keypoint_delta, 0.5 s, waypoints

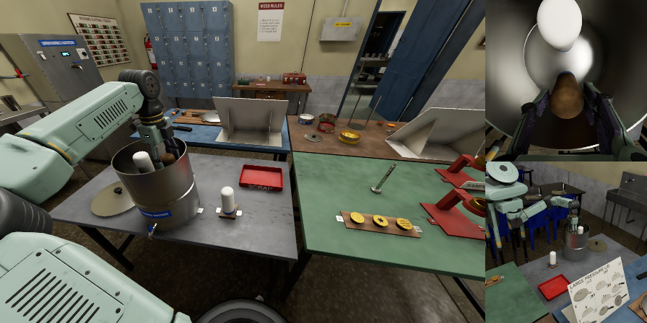R -260 340 447, 0 100 0, 24 0 97, 59. Base. Camera 608, 0 61 79, 100 0 0

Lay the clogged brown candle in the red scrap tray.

R501500500441499559556499441 B500500500
